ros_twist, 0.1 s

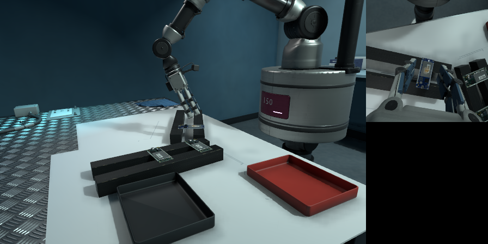R 448 -135 115, -36 19 -91, 47 88 0, 64. Camera 854 680 340, -39 -87 -29, -91 42 -4

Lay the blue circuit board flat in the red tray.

twist: {linear: {x: -0.001, y: -0.003, z: -0.022}, angular: {x: 0.00, y: 0.00, z: 0.00}}
gripper: {position: 0.064}
